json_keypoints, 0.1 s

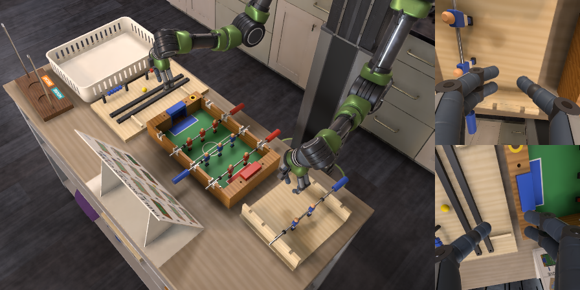R 566 -386 1057, 1 3 -100, 13 99 3, 43, tips 0 -30 145, 12 30 146, -12 29 147. L 510 237 981, -1 9 -100, -8 -99 -9, 24, tips 0 21 146, 12 -20 147, -12 -20 146. Base. Camera 1171 553 2056, -43 -45 -78, -73 68 1
{"right": {"points": [565.6, -389.8, 1176.5, 562.1, -417.3, 1055.6, 570.3, -355.1, 1057.5], "thumb": [0.0, -30.3, 145.0], "index": [11.5, 29.6, 146.5], "middle": [-11.5, 29.4, 146.5]}, "left": {"points": [510.7, 225.8, 1100.5, 508.1, 215.5, 979.0, 511.4, 258.8, 983.1], "thumb": [0.0, 21.0, 145.8], "index": [11.5, -19.6, 146.9], "middle": [-11.5, -19.8, 146.2]}, "base": [0.0, 0.0, 0.000]}

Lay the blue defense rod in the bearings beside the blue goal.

{"right": {"points": [565.6, -389.7, 1176.5, 562.0, -417.5, 1055.6, 570.3, -355.0, 1057.5], "thumb": [0.0, -29.6, 144.9], "index": [11.5, 29.2, 146.4], "middle": [-11.5, 29.1, 146.4]}, "left": {"points": [502.1, 296.8, 1097.8, 500.8, 286.8, 976.3, 503.6, 330.1, 980.5], "index": [11.5, -19.9, 146.4], "middle": [-11.5, -19.6, 146.5]}, "base": [-0.1, 0.0, 0.000]}
